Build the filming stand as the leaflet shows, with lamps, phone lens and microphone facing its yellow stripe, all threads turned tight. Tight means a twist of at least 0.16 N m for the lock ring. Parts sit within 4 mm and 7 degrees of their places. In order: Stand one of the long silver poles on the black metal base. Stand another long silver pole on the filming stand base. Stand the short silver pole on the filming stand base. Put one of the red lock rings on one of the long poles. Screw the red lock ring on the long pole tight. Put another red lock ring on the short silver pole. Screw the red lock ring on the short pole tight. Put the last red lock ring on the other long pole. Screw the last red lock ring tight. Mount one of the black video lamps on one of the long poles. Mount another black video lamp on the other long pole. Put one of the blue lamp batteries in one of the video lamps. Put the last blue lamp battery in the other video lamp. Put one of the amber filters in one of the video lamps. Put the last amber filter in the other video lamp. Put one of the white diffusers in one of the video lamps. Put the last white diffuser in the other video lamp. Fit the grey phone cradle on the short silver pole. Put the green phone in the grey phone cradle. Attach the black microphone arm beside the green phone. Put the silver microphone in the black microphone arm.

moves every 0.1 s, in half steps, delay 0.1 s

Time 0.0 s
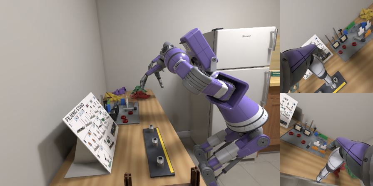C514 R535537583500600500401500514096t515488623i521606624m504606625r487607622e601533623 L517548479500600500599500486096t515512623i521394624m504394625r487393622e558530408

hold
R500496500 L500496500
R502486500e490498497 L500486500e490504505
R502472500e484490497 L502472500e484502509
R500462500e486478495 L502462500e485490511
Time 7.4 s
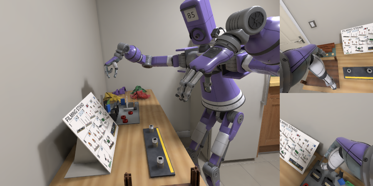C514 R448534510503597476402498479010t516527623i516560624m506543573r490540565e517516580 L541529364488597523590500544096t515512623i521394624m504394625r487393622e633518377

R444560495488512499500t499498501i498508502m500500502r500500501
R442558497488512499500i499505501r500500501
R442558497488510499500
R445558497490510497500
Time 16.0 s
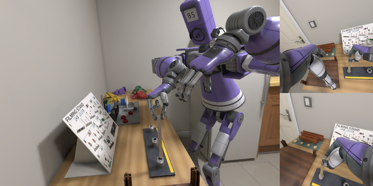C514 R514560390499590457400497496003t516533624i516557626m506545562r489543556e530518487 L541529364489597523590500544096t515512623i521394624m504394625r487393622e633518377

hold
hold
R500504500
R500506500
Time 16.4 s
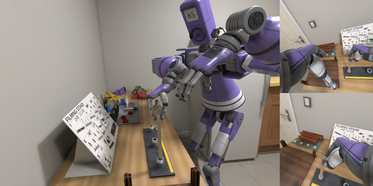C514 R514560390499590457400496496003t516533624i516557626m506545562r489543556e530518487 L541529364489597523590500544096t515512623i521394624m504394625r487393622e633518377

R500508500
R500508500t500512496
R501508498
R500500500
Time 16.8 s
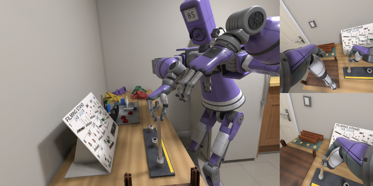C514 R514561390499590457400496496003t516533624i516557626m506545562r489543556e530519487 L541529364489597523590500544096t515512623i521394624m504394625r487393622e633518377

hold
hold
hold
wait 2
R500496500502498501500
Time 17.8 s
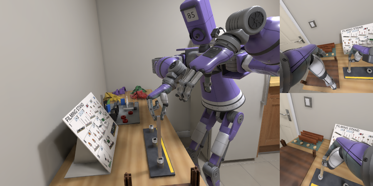C514 R514560390498591458400495495003t515533624i516557626m506545562r489543556e530518487 L541529364489597523590500544096t515512623i521394624m504394625r487393622e633518377

hold
hold
R500502503497502500500
R502502504496504499500
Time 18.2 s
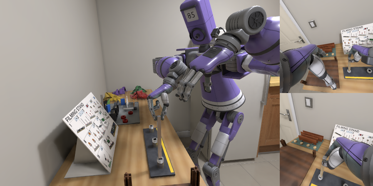C514 R514560389497591459400494495003t515533624i516557626m506545562r489543556e531518486 L541529364489597523590500544096t515512623i521394624m504394625r487393622e633518377

R502502504497504500500
R502500501
hold
hold
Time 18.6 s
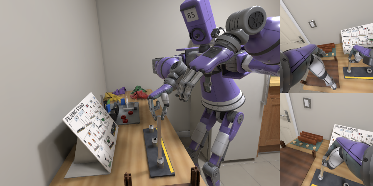C514 R515560390496590457400494497003t515533624i516557626m506545562r489543556e530518486 L541529364489597523590500544096t515512623i521394624m504394625r487393622e633518377

hold
R500502500
R500506500
R500508500
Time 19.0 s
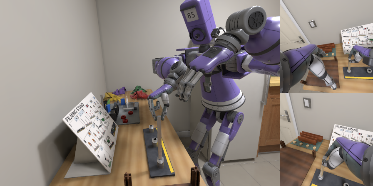C514 R515560390496590457400494497003t515533624i516557626m506545562r489543556e530518486 L541529364489597523590500544096t515512623i521394624m504394625r487393622e633518377

R500508500
R500508500
R500510500
R500510500
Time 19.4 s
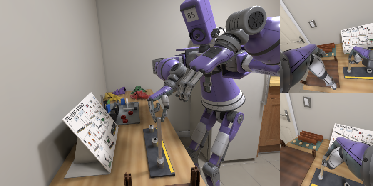C514 R515562390496590457400494497003t515533624i516557626m506545562r489543556e530519486 L541529364489597523590500544096t515512623i521394624m504394625r487393622e633518377

R500510500500500497500
R500510500
R498510499
R498510499
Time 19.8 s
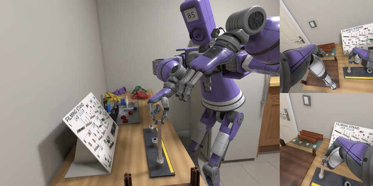C514 R515564390497590457400495497003t515533624i516557626m506545562r489543556e530520486 L541529364489597523590500544096t515512623i521394624m504394625r487393622e633518377

R501510498500502500500
R500512500
R500512500
R499512502
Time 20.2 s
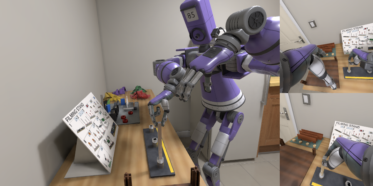C514 R515567389497590457400495498003t515533624i516557626m506545562r489543556e531521486 L541529364489597523590500544096t515512623i521394624m504394625r487393622e633518377

R500510500
R500510500
R500510500
R500510500
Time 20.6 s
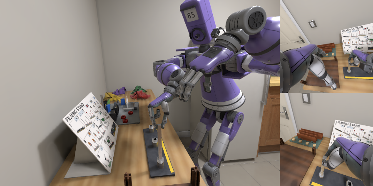C514 R515569390496590457400495498003t515533624i516557626m506545562r489543556e531523486 L541529364489597523590500544096t515512623i521394624m504394625r487393622e633518377

R500510500
hold
hold
hold
Rt501506499i501493498
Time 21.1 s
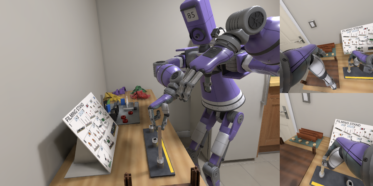C514 R515571390496590457400495498004t515532624i516557626m506545562r489543556e531524486 L541529364489597523590500544096t515512623i521394624m504394625r487393622e633518377

Rt501500500i500499500
Rt500499500i500501500
R500502500t500499500i500502500
Rt500498500i500502500
Rt500498500i500503500
Rt500495500i499507499m500499504r500498504
Rt500497500r501497506
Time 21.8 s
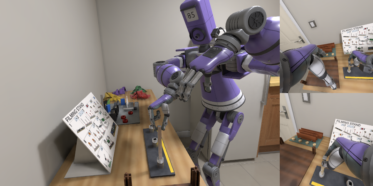C514 R515571390496590457400495498008t515530624i516560626m506545562r489543556e531524486 L541529364489597523590500544096t515512623i521394624m504394625r487393622e633518377

Rt500499500m500499508r501497507
Rt500501500i500501500m500500505r500499505
R500492500m500500503r500500504
R500476500m500500502
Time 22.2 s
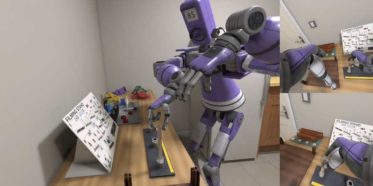C514 R515571390496590457400495498012t515528624i515566625m506544569r490540563e531524486 L541529364489597523590500544096t515512623i521394624m504394625r487393622e633518377

R495458506m500500502
R491442516502500501500m500500502
R474450538504500501500t500498500i500502500m500500502
R453476570507500500500m500500502
